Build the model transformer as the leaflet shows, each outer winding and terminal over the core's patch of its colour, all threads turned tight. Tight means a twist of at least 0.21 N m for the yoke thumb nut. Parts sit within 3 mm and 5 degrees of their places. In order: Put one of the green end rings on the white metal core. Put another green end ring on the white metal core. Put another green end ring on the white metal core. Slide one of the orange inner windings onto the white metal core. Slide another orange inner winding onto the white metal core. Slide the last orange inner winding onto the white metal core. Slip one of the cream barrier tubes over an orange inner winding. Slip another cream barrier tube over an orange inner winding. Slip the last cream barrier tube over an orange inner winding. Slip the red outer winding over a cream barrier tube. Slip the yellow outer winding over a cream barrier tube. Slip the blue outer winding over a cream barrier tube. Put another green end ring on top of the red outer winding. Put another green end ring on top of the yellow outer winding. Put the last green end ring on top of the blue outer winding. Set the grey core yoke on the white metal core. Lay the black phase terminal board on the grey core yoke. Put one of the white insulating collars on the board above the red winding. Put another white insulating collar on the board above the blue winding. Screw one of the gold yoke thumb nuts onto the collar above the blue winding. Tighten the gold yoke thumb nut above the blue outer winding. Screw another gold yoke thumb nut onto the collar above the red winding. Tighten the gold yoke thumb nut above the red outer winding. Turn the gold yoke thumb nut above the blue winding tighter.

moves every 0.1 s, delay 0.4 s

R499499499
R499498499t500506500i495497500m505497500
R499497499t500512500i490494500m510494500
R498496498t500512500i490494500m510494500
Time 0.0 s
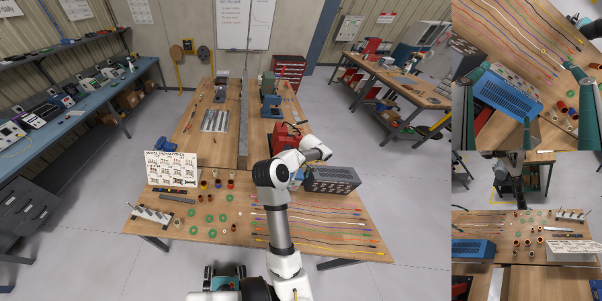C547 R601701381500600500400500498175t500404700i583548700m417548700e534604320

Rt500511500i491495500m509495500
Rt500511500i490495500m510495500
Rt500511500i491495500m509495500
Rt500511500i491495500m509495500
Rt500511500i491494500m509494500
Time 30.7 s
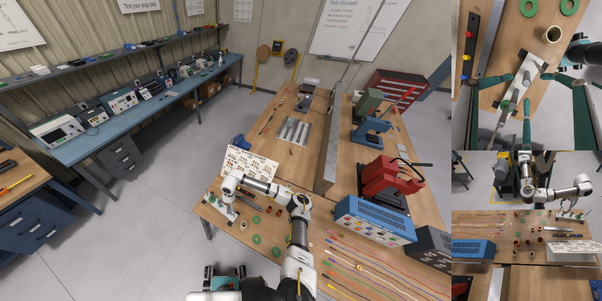C547 R505750352499600501437500423070t500459700i536520699m464521699e590681325

R552521454
R551523455
R549526456
R544529460
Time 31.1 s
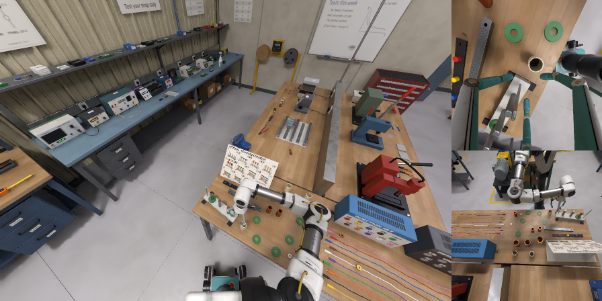C547 R521755337499600501437500423070t500459700i536520699m464521699e607682313

R538531466
R528528474500499499500
R518522482
R510515489
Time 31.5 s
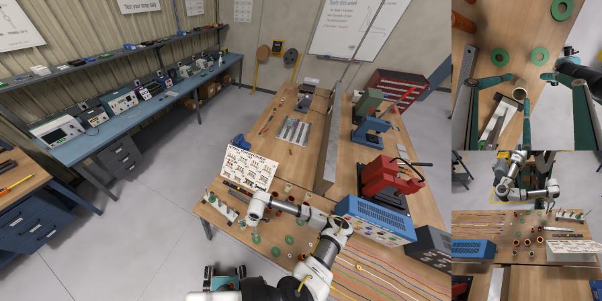C547 R538762324500600500437500423070t500459700i536520699m464521699e622682297

hold
hold
hold
hold
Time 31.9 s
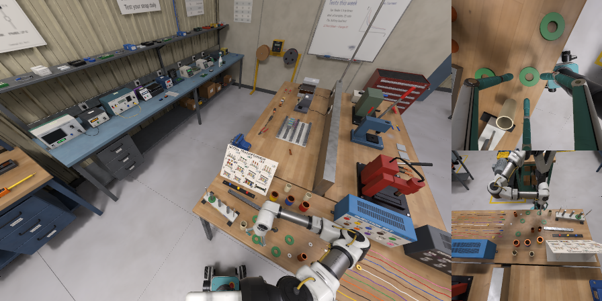C547 R548771315500600500437500422070t500459700i536520699m464521699e629682285

hold
hold
R499501499
R499504499
R499510499e501499499
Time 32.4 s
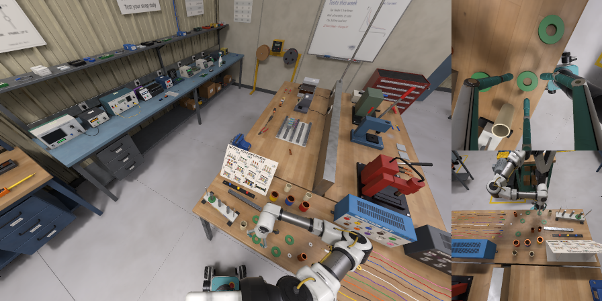C547 R549774314500600500437500422070t500459700i536520699m464521699e630682284

R498514500
R498516500
R498515499
R499511498
R499507499
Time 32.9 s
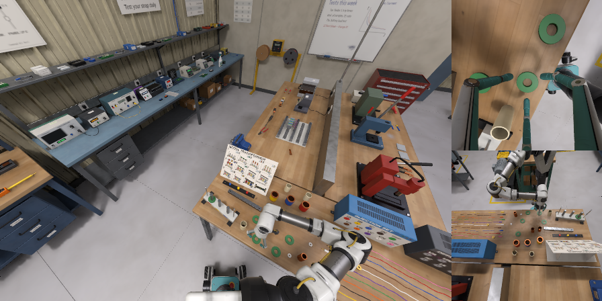C547 R549775314500600500437500422070t500459700i536520699m464521699e630682284

hold
hold
hold
Rt500506500i495498500m505497500
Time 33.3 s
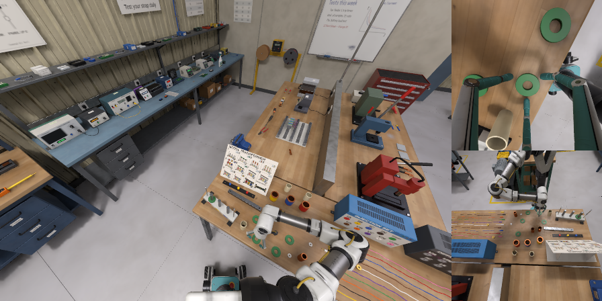C547 R549780314500600500437500422070t500459700i536520699m464521699e629684285

Rt500511500i490495500m509494500
R499500499500500500500t500506500i495497500m504497500
Rt500505499i494496499m506496499
Rt500506498i491495498m509495498
hold
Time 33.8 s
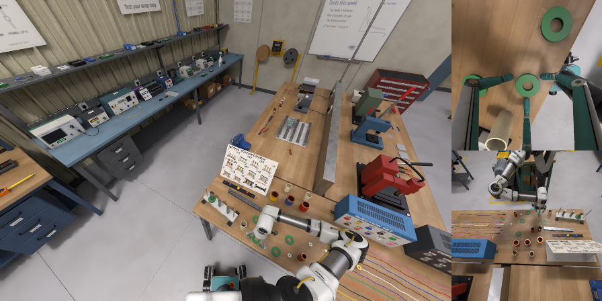C547 R549781314500600500437500422064t500462700i534520699m467519699e629684285

Rt500506499i490495499m510495499
hold
hold
Rt500505499m510495498
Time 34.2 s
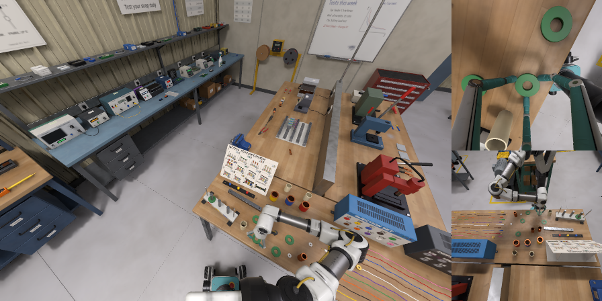C547 R549781314500600500437500422053t500469699i530517699m470516699e629684285

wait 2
R499497499
R499494500
R495485503
R490474506
R482462513
R475453519
R469448525
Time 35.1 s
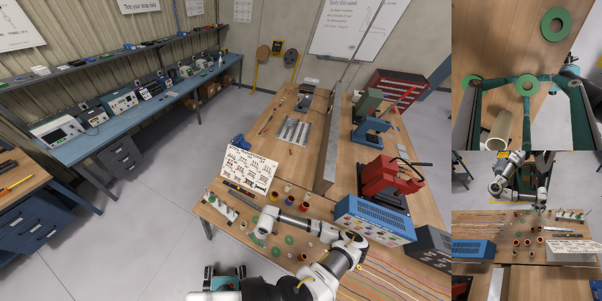C547 R549780314500600500437500422053t500469699i530517700m470516699e629684285

R465445528
R463444530i490496498e474486541
R461443530e471485542
R461443530e469483541
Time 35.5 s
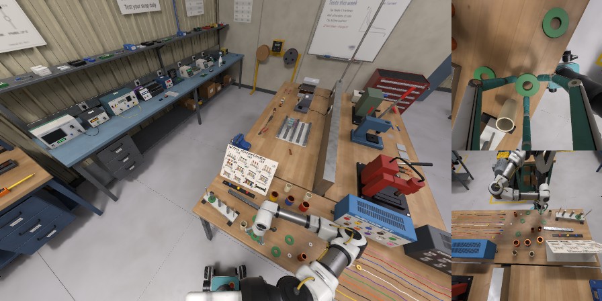C547 R545771318500600500437500422053t500469699i530517700m470516699e627682289

R461445530e467483539
R459449532
R457455534
R453466537
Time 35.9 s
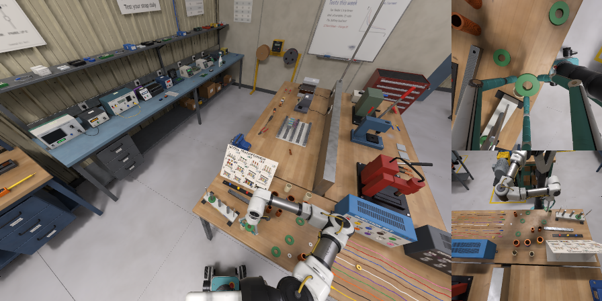C547 R533751328500600500437500422053t500469699i530517700m470516699e616678305

R450478540
R448491542
R447502543
R447513543
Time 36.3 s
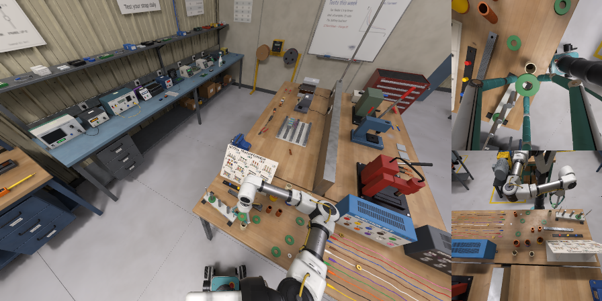C547 R522738337500600500437500422053t500469699i529517700m470516699e607674315

R449521541
R454526537
R461527531t500504500m511496498
R472522522
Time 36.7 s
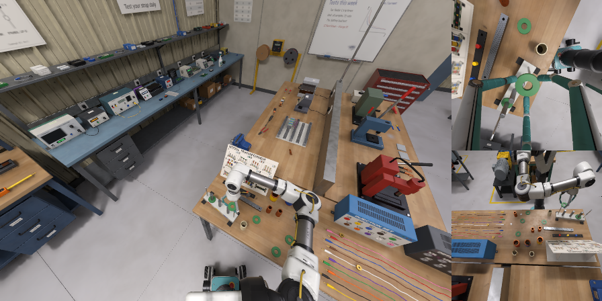C547 R507733350500600499437500422053t500469699i529517700m470516699e591673326

R482516514
R490509507
hold
Ri489497498
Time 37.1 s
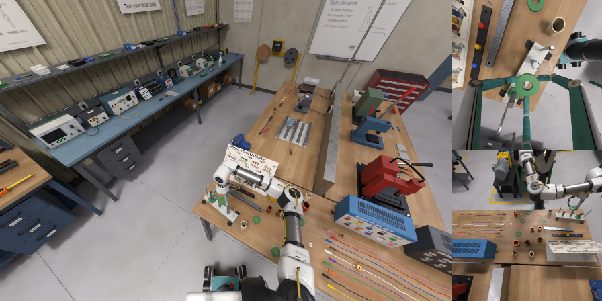C547 R493740362501600499437500422053t500469699i530517700m470516699e575675332

hold
hold
R499501499
R499504498
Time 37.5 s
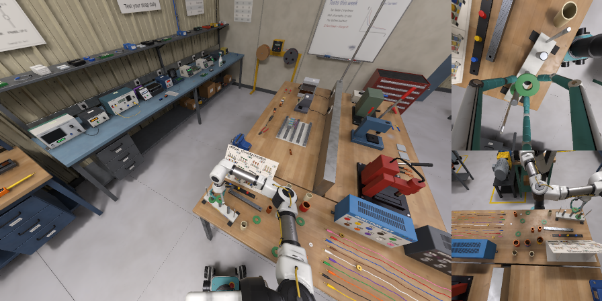C547 R488745366500600500437500422053t500469700i530517700m471517699e570677333

R498508498
R498512498
R498516499
R499521499
R499527499
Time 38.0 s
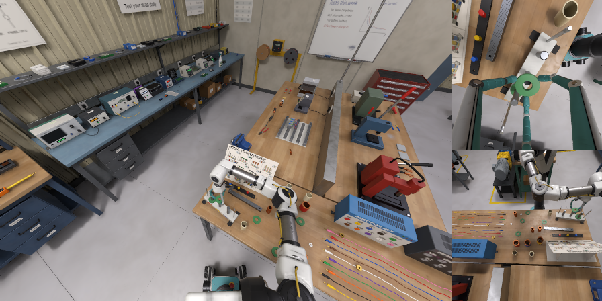C547 R488745366500600500437500422053t500469699i529517700m471517699e570677333

R499533499
R499538499
R499540499
R499538499i490495497
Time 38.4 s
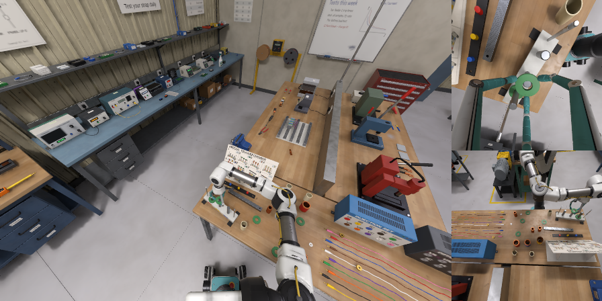C547 R488750366500600500437500422053t500469699i529517700m471517699e570680332

R499532499
R499524499
R499515498
hold
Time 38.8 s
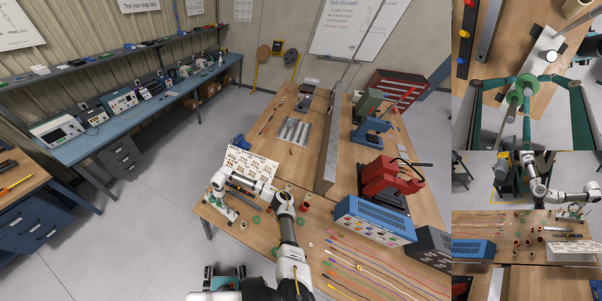C547 R488762366500600500437500422053t500469699i529517700m471517699e569685331

hold
R499500499
hold
hold
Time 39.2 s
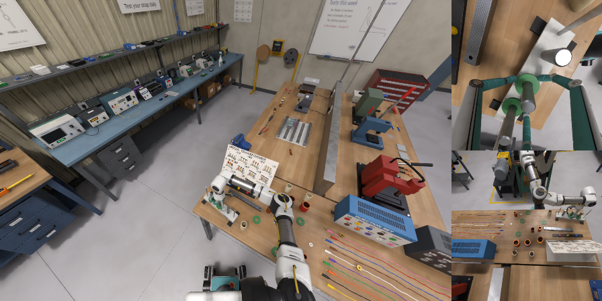C547 R488771366500600500437500422053t500469700i529517699m471517699e569689330

hold
R499499499t500503499i492497498m508497498
Rt500501500i497499500m503499500
Rt500499500i501500500m499500500
Rt500499500i501501500m499501500
Rt500498500i501501500m498501500
Rt500497500i502501500m498501500
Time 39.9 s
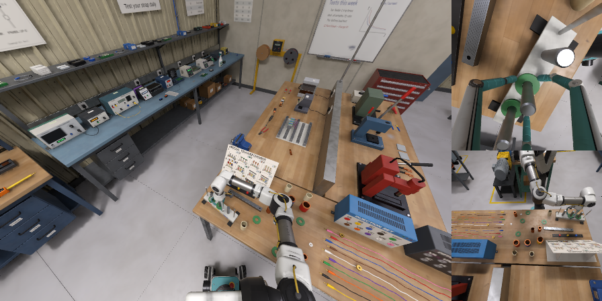C547 R488771366500600500437500422054t500468699i530517699m470517699e569690330

Rt500496500i503502500m497502500
Ri502501500
Rt500497500i500501500
Ri499500500m500501500
R499498499t500497500i502501500m498501500
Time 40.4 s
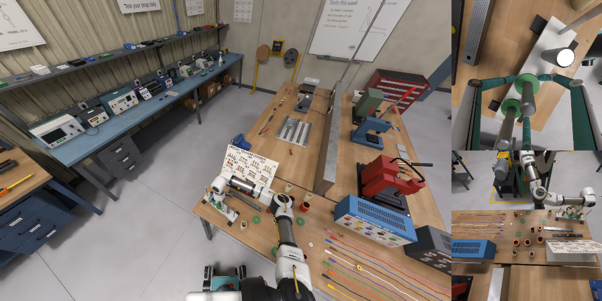C547 R488771366500600500437500422058t500466700i532518699m468518700e569690330

R500493498t500497500m498501500
R501486497m498501500
R504473496i501501500
R507461493
R512450489
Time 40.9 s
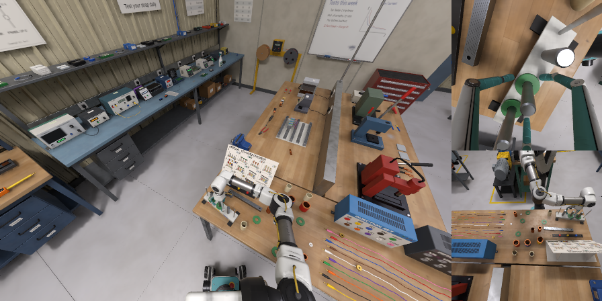C547 R488771366500600500437500422066t500461700i534520699m466520699e569690330

R518443484
R525443479
R531445474
R538453468
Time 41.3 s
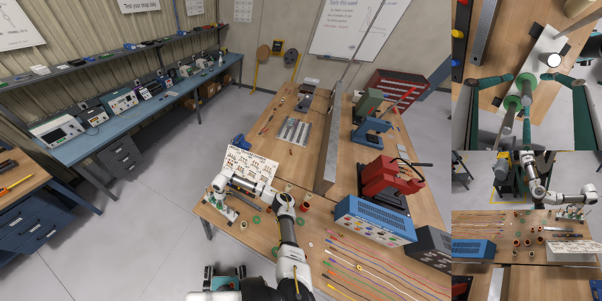C547 R490763365500600500437500422069t500459700i535520699m464520699e571687330

R544461464
R548472460
R551482458
R553494456
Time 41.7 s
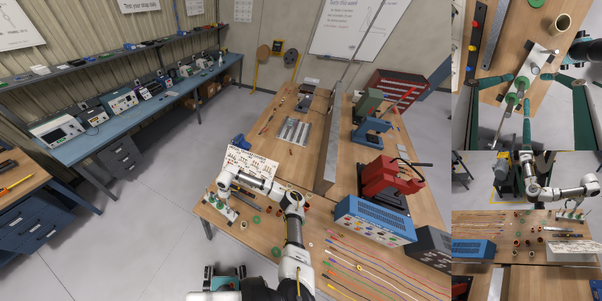C547 R498746359500600501437500422069t500459700i535521699m464520699e580679329

R553504456
R552513457e556500456
R551520458
R551525458
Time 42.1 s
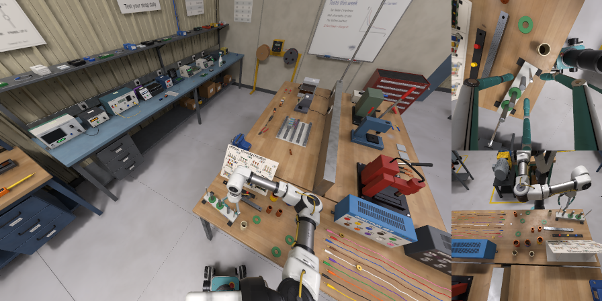C547 R515737345500600501437501422069t500459700i535521699m464520699e600675320

R550528458
R550529458
R550529458
R550529458
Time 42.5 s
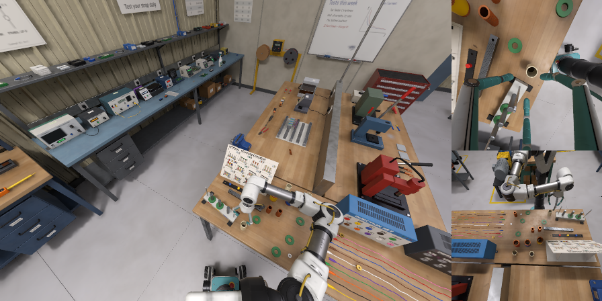C547 R529742334500600501437500422069t500459700i535521699m464520699e612675311

R550529458
R550529458
R550529459
R550529459
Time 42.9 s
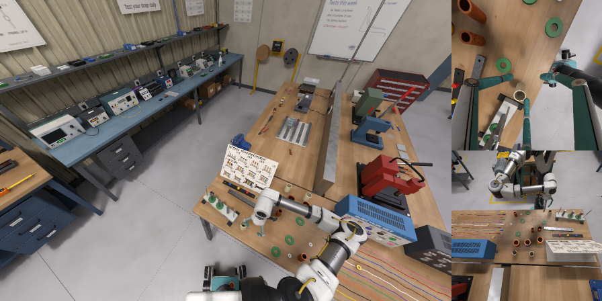C547 R545751322500600501437500422069t500459700i535521699m464520699e626676293

R549529460
R543528464
R536526470
R525522479
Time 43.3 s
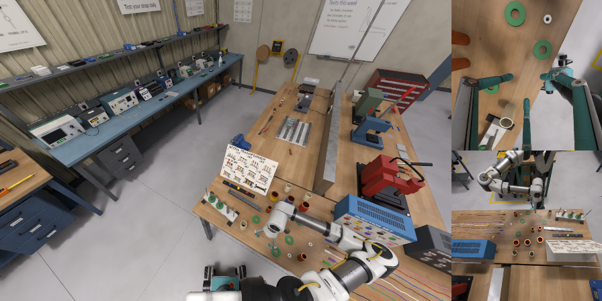C547 R561761309500600500437500422069t500459700i535521699m464520699e637672272

R515516487
R507510493
hold
hold
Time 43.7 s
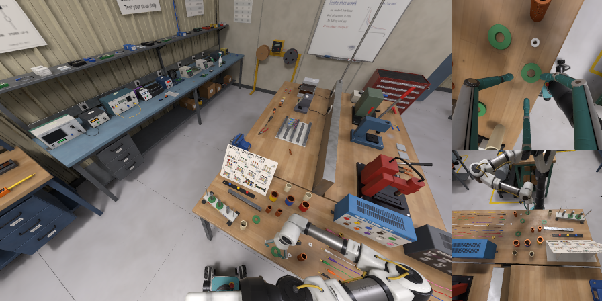C547 R574770299500600500437500422069t500459700i535521699m464520699e641664254

hold
hold
hold
hold
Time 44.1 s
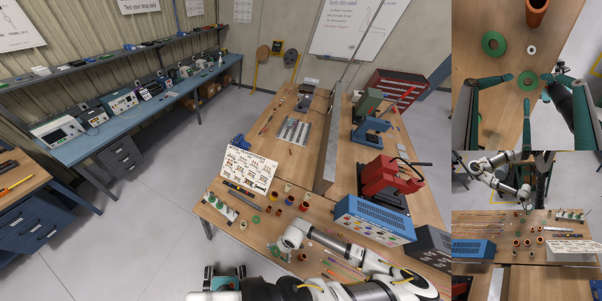C547 R577774297500600500437500422069t500459700i535521699m464520699e642663250

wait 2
R498502500
R498505500
R499510499
R499513499
R499515499
R499515499
R499511499
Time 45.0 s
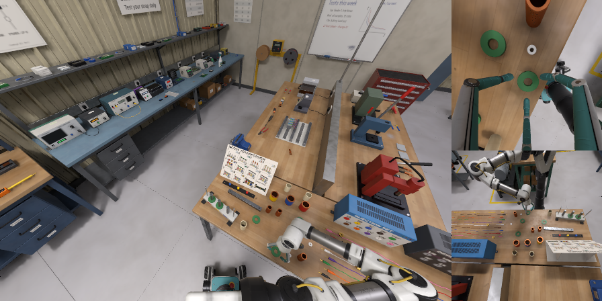C547 R577775297500600500437500422069t500459700i535521699m464520699e642663251

R499507499
hold
hold
hold
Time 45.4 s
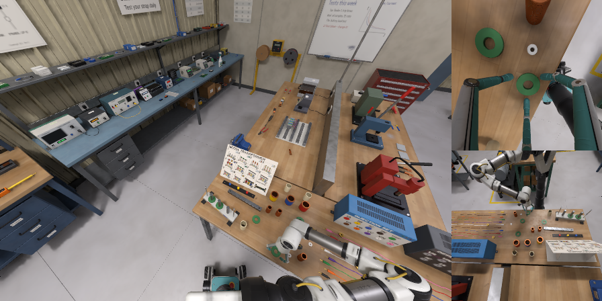C547 R577779297500600500437500422069t500459700i535521699m464520699e642665252

Rt500506500i496497500m505498500
Rt500511500i491495500m510495500
Rt500503500i496497500m505497500
Rt500507498i490494498m510494498
hold
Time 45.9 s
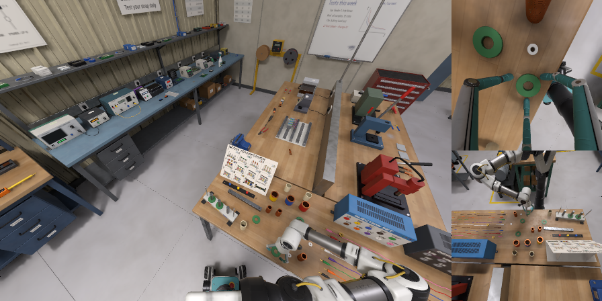C547 R577781297500600500437500422068t500459700i535520699m465520699e642666253

Rt500506499i490495499m510495499
hold
Ri491496499m509496499
R499500499
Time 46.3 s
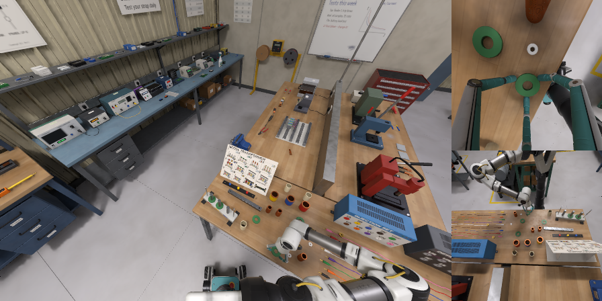C547 R577781297500600500437500422053t500469699i530516699m470516699e642666253

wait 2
R499498499
R498495500
R494487503
R489477507
R479467514
R471461520
R463457527
R458457531i490497498m510497498e490511544
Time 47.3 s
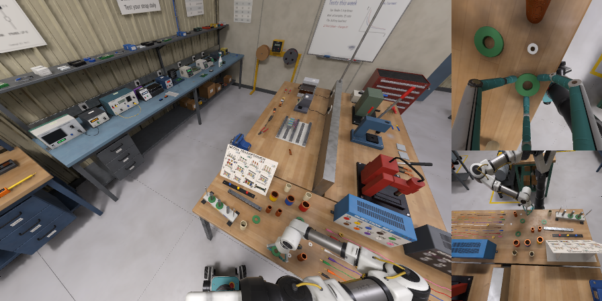C547 R576778298500600500437500422053t500469699i530516699m470516699e641665253

R454457533e485514552
R452458535e481511558
R451460535
R451461536
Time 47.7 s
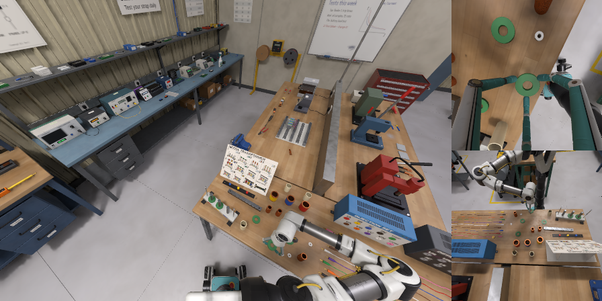C547 R566766305500600500437500422053t500469699i530516699m470516699e640669263

R450462536
R450462537
R449462536
R449462536
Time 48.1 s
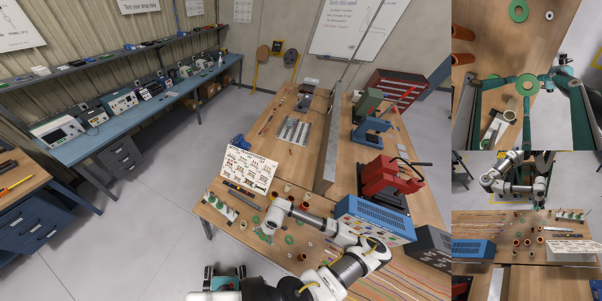C547 R554755315500600500437500422053t500469699i530516699m470517699e635672277

R450463536
R449464537
R449468538e454489544
R447473538e453489541
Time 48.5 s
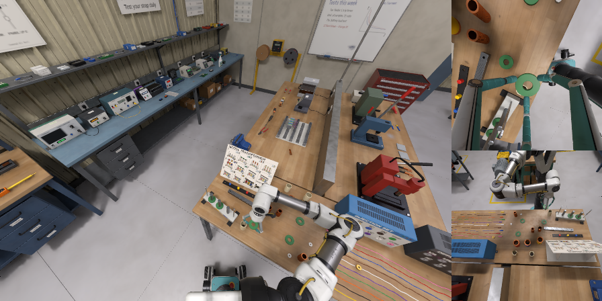C547 R538743327500600500437500422053t500469699i530516699m470517699e623674297

R447482538
R448492537
R454507532
R462521527
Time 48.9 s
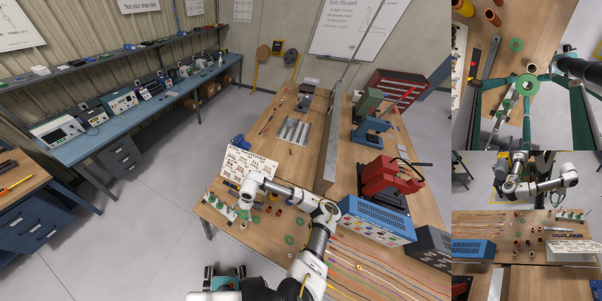C547 R521732340500600500437500422053t500469699i530516699m470517699e605671317

R474533518
R484539511
R492535505
R495526502
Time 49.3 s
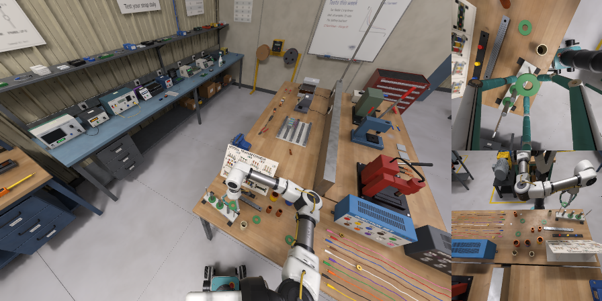C547 R507732351501600499437500422053t500469699i530516699m470517699e591671326

R498515500
hold
R499502499
hold
